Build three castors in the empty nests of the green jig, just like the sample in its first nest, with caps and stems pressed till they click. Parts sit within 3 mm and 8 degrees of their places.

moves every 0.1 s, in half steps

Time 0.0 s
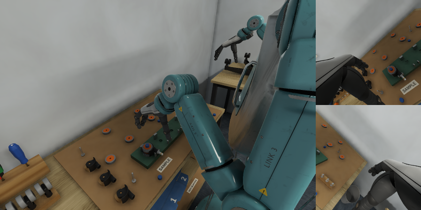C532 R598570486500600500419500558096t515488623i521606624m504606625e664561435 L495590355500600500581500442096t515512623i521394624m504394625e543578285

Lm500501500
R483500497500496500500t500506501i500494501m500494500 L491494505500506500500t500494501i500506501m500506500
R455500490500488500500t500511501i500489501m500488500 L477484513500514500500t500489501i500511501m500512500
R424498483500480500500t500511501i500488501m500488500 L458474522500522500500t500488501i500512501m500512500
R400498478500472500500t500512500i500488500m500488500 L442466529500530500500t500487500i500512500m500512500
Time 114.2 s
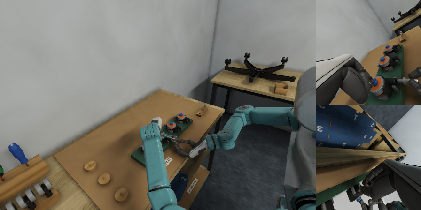C532 R520644392418500558449546428002t515536624i521555626m504552625e618635433 L498633400508593535505535406000t521456580i517454624m506456575e509617294

Li500501499
Ri499495498
Li500500499
Li500500499
Li500499500
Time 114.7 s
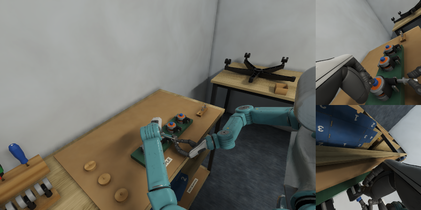C532 R520644392418500558449547428002t515536624i521555625m504552625e618634433 L498633400508593535505535406000t521456580i517454624m506456575e509617294

R499502501 Li500498500
hold
R500504500 Li499497500
Li499497500
Li499496500
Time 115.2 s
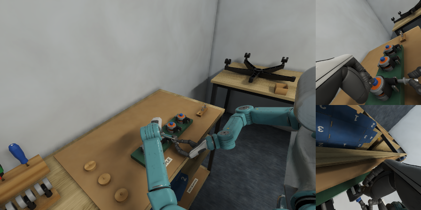C532 R520645392418500558449547428002t515536624i521555625m504552625e618634433 L498633400508593535505535406000t521456580i517452624m506456575e509617294

Li499496501
Li499495501
hold
hold
Li499496500
R496500501
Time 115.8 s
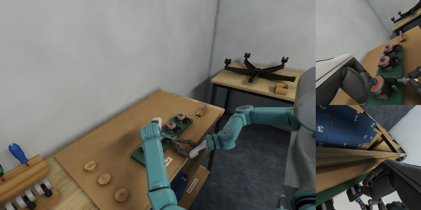C532 R520645392418500558449547428002t515536624i521555625m504552625e618634433 L498634400508593535505535406000t521456580i517450625m506456575e509617294

R493500501 Li499496500
R491500502 Li499496500
R490502504 Li499496500
R490502507 Li499496500
R490502510 Li499496500
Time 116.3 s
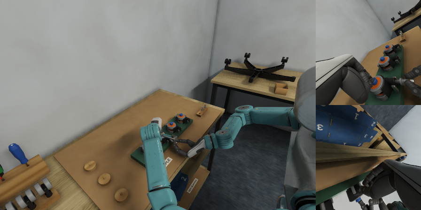C532 R518644392418500558449547428002t515536624i521555625m504552625e617634433 L498634400508593535505535406000t521456580i517450625m506456575e509617293

R491502508 Li499496500
hold
Li499496500
hold
hold
R491502508
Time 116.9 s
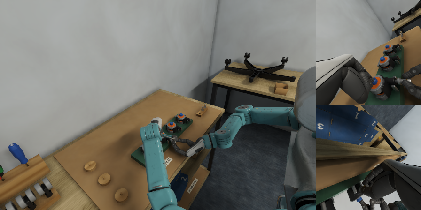C532 R517644393418500558449547428002t515536624i521555625m504552625e617634433 L498634400508593535505535406000t521456580i517449625m506456575e509617293

R484502515
R479502522
R476502522
R476502525t499507498m501499500
R479502522 Li499497500
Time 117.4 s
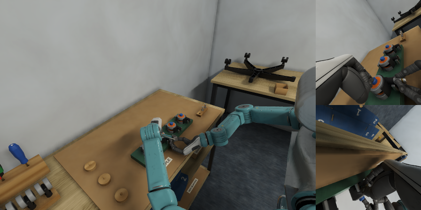C532 R514644396418500557450547427002t516535624i521553625m504550624e617632433 L497634399507593535505535406000t521456580i517448626m506456575e509617293

R482502522t499509498
Rt500509497m500498500
R485504522
Rt500509497 Li500499500
hold
Li500499499
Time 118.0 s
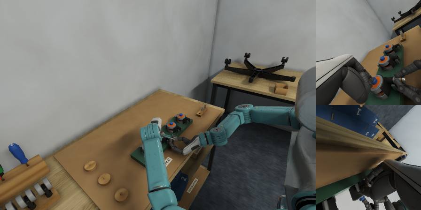C532 R513644396418500557450547427002t516535624i521553625m504550623e617632433 L497634400507593535505535406000t521456580i516448626m506456575e509617293

R488502519t500505499i500499500 Li500500499
R489502515t500501500i500500501m500499500
R492502512500502500500t500499500i500501500m500501500 Li500500499
R494502508t500498500i500502499m500502500 Li500500499
R497502506500500500500i500503499m500503500 L503514500i500500499
R499502501t500497500i500503500m500504501 L503496500
R515500489t500491500i500511501m500515502 L514476515
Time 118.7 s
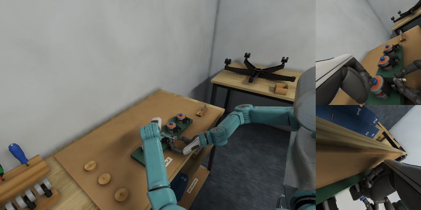C532 R513644396418500557450546427007t516532625i521556624m504551622e617632433 L497633400508594534505534406000t521456580i517451625m506456575e509617294

R539494469t499489500i500511501m500520503 L530458538
R549480465493502498500t499495500m500514502 L549462561i500499500
R542460480482508492500t500501500m500504501 L559480576i500499500
R534454507475514488500t500503500 L557506573i500499500
R534460531471516486500e510470523 L546530558i500499500e518504546
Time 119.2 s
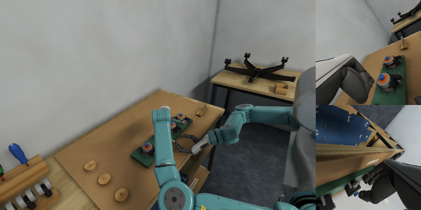C532 R523637392421510560448541425027t515526625i521567625m504568625e617631434 L509627415508594533505533406000t521456580i518454624m506456575e512612308

R535472549468516486500 L530536538i500499500
R536480559468518486500 L511526517i500499500
R536486559468518486500 L503522503i500499500
R534488561468516486500 L500530494
R533492562469516487500 L500534494i499497501
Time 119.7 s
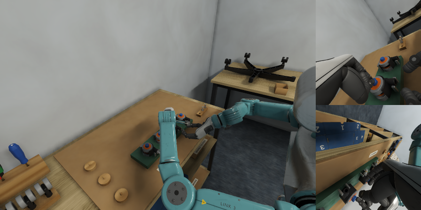C532 R533633406434538564441526424026t515526625i521567625m504568625e627626442 L513633420508594534505534406000t521456580i518455623m506456575e514615311

R531494564471516486500 L500540494
R531496566469518485500 L499544496i500499500
R530496568468518486500 Li500499501
R530498568468516486500
R530498568468516486500 Li499498500
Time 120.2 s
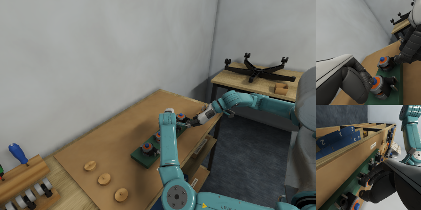C532 R543632423449563559432513428026t515526625i521567625m504568625e639621448 L513633419508593536505536407000t521456580i517451625m506456575e513616310

R528496569469516485500
R528498569469516485500 Li499498501
R528498569468518486500 Li500502500
R528500569468518486500
R528502569469516485500 Li500503499
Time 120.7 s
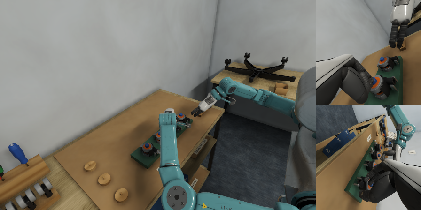C532 R552631440467583544423502437026t515526625i521567625m504568625e649618450 L513633419508593537504536407000t521456580i517450625m506456575e513617310

R528502569471516486500e524482505 Li500503499
R530502571469516487500 Li500504499
R530502571469516485500
R530506571469518485500 Li501504499
R528506569469518485500 Li500503499
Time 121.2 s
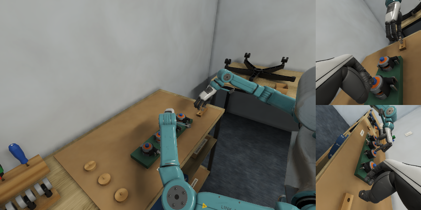C532 R561632457483596522414497449026t515526625i521567625m504568625e653614451 L513634419508593537505536407000t521456580i517451625m506456575e513616310

R528510569471516486500
R524512565471514486500 Li501504499
R521518552475514488500
R511526533481512491500 Li501505498
R504524519489506494500 Li500503499
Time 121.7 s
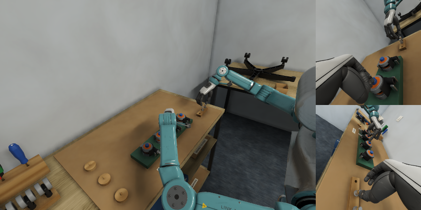C532 R569635470495600499408495462026t515526625i521567625m504568625e650613451 L513634419508593537505536407000t521456580i517452625m506456575e513616310

R500514508494502497500 Li500504499
hold
R497504503 Li500502499
Li500504499
hold
Li501505498
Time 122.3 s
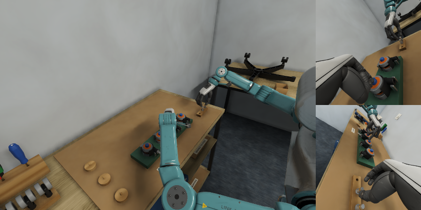C532 R569637470496600497407496463026t515526625i521567625m504568625e649614451 L513633419508593537504536407000t521456580i517451625m506456575e513616310

R496504504
Li501505498
Li500504499
R497504503
hold
Li501506498
R497506503t500504500i500497500m500497500
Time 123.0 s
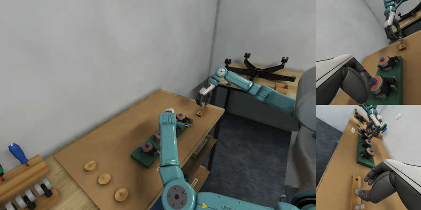C532 R569637471496600497407496463026t515526625i521567625m504567625e649614451 L513633419508593537505536407000t521456580i517452625m506456575e513616310

R497522503t500506500i500495500m500495500 L497542500
R499536501501500499500i500495500m500495500 L497538500
R499536501t500505500i500495500m500495500 L497536500
R499524501t500505500i500495500m500495500 L497532500
R499514501t500505500i500495500m500495500 L497530500
